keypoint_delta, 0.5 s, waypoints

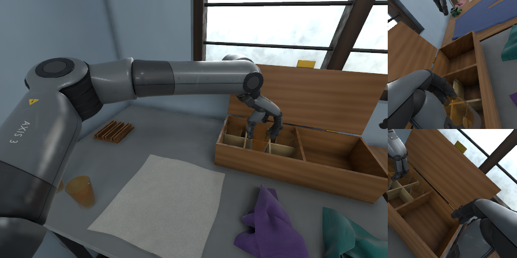R 447 213 274, -1 100 -1, 13 1 99, 96, tips 17 -13 122, 29 106 123, 6 107 125, -18 107 121. L 208 313 429, -1 100 0, -99 -1 -14, 47, tips 17 -14 123, 26 -79 124, 6 -77 124, -14 -42 56. Base. Head 17 34. Camera 440, 0 56 83, 100 0 0

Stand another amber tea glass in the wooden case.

R500500500 L500534500515500502486499498t501484498i499509499m500508498r500500500 B500500500
